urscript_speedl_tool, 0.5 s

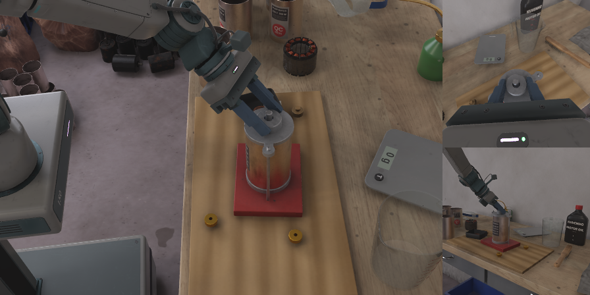R 41 673 632, 64 70 -32, -44 0 -90, 44. Camera 868, -5 76 65, 100 6 0

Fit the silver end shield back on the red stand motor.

speedl(in_tool([0.002, -0.001, -0.002, -0.01, 0.00, -0.01]), a=5)
rq_move(120)
